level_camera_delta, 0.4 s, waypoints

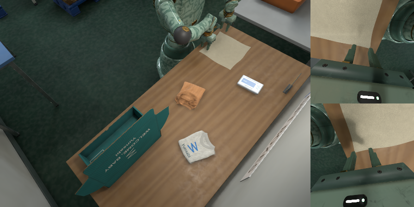R 257 1071 1026, 1 100 0, 72 -1 -70, 38. L 413 1070 1191, -1 100 0, -71 0 71, 37. Base. Camera 1128, -8 87 48, 100 9 0

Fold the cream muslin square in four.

R495543505500500500500 L495543505500500500500 B500500500
